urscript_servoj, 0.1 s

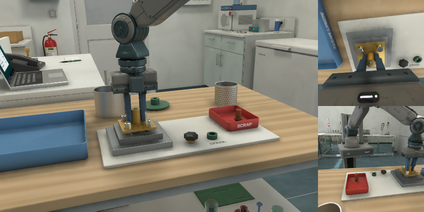R joints -5 52 21 74 -19 57 45, 657 183 74, -1 0 -100, -27 -96 0, 24. Torso joints 553. Base. Camera 24 495 333, 81 -49 -31, -53 -85 -3
servoj([-0.0863, 0.9102, 0.3655, 1.2981, -0.3356, 1.0008, 0.7815])
rq_move(200)
set_torso([0.553])
set_base([0.000, 0.000, 0.0000])

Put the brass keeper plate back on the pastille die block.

servoj([-0.0867, 0.9132, 0.3634, 1.3041, -0.3366, 0.9916, 0.7827])
rq_move(223)
set_base([0.000, 0.000, 0.0001])
